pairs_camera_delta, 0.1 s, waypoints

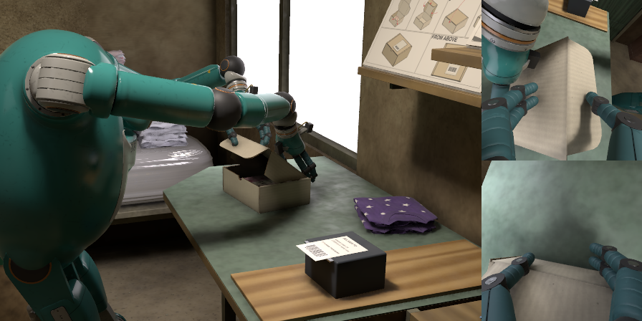R 156 34 1746, 22 74 63, 63 38 -68, 84, tips 0 -51 145, 12 50 146, -12 50 147. L 24 -52 1686, 20 90 -39, -87 -2 -49, 73, tips 0 46 146, 12 -44 147, -12 -44 147. Base. Camera 571, 0 -96 -27

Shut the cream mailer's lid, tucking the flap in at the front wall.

R: position x=+0 y=+0 z=+0 rotation rx=+0.0 ry=-0.1 rz=+0.0 grip=+1 thumb thumb_x=+0 thumb_y=+0 thumb_z=+0 index index_x=+0 index_y=+0 index_z=+0 middle middle_x=+0 middle_y=+0 middle_z=+0 | L: position x=+6 y=+9 z=+7 rotation rx=+3.2 ry=+1.2 rz=-5.9 grip=-1 thumb thumb_x=+0 thumb_y=+0 thumb_z=-1 index index_x=+0 index_y=+0 index_z=+0 middle middle_x=+0 middle_y=-1 middle_z=+0 | base forward=+0 left=+0 turn_left=+0.0
